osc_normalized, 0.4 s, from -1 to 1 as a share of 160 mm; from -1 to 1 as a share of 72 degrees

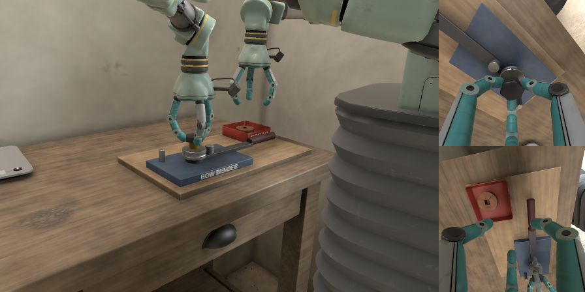R 555 -176 147, 1 1 -100, -68 74 0, 74, tips 0 -45 146, 39 23 147, -39 23 147. L 535 75 92, 0 1 -100, -89 46 0, 32, tips 0 25 145, 22 -11 145, -20 -12 145. Base. Camera -10 635 331, 61 -73 -32, -76 -65 3

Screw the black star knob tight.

[0.000, 0.000, 0.000, 0.000, 0.000, 0.000, -0.03, 0.000, 0.000, 0.000, 0.000, 0.000, 0.000, 0.000, 0.000, 0.000, -0.006, -0.002, 0.001, 0.000, 0.001, 0.050, 0.51, 0.000, 0.142, 0.064, 0.181, -0.123, 0.114, -0.173, -0.092, 0.102, 0.000, 0.000, 0.000]
